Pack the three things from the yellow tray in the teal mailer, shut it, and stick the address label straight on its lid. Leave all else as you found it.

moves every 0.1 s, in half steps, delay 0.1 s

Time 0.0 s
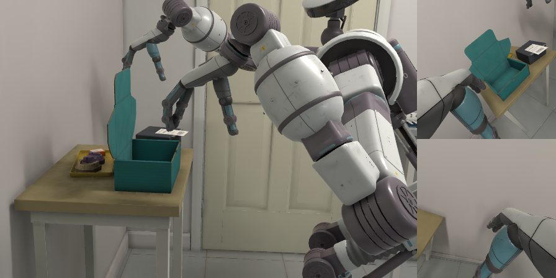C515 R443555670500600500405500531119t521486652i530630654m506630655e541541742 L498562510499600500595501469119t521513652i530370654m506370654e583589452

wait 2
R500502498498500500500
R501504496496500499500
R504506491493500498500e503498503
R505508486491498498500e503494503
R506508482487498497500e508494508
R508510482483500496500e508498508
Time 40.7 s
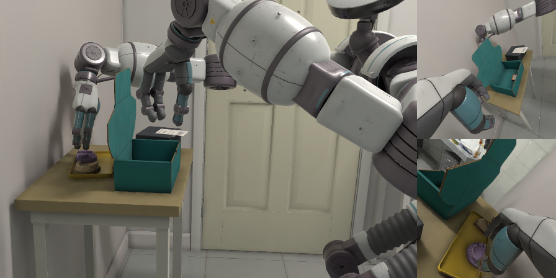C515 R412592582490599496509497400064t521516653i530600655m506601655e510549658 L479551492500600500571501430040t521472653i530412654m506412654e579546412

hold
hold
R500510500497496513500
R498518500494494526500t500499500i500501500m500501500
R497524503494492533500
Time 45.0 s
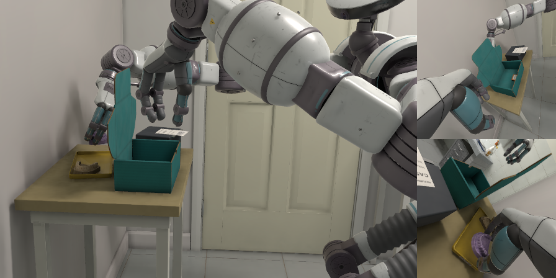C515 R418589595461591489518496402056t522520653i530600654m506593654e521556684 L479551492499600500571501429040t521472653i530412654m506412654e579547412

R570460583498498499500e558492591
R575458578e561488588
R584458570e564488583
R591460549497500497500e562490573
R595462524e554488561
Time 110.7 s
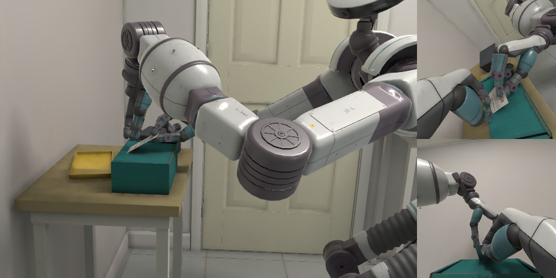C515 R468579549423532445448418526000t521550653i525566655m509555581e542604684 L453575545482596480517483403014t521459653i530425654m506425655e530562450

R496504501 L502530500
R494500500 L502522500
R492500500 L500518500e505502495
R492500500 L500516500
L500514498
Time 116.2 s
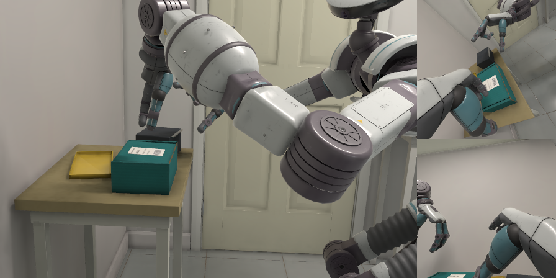C515 R488565580423532445448418526085t522486652i522628653m508554593e560591715 L467558513482596481517484403074t521489654i530395655m506395655e549554430

L498466426t500511500i500489500m500489500
L498478453t500511500i500489500m500489500
L500492484t500511500i500489500m500489500
Lt500511499i500494500m500489499
Lt500510498i500494499m500489499
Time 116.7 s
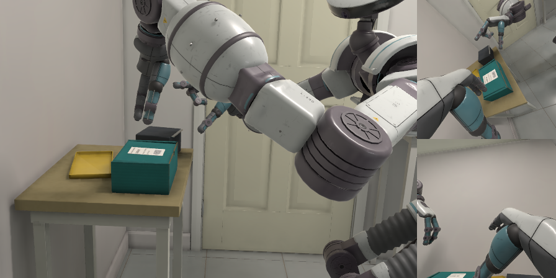C515 R488565580423532445448418526085t522486652i522628653m508554593e560591715 L467553503482596480517483403109t521507654i530377655m506377655e553552427

Li500493499
Lm500496500
hold
hold
hold
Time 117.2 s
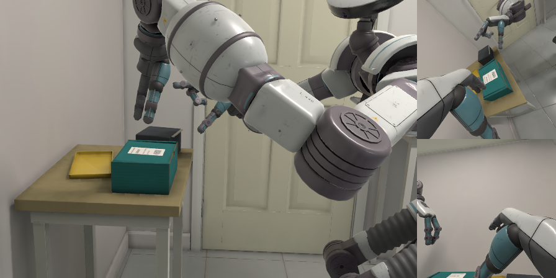C515 R488565580423532445448418526085t522486652i522628653m508554593e560591715 L467553503482596480517483403119t521513652i530370653m506370654e553552427

hold
hold
hold
hold
hold
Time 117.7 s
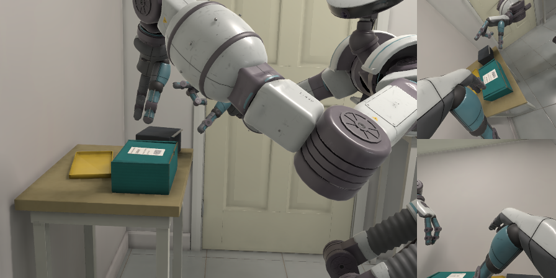C515 R488565580423532445448418526085t522486652i522628653m508554593e560591715 L467553503482596480517483403119t521513652i530370653m506370654e553552427

hold
hold
hold
hold
hold
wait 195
done
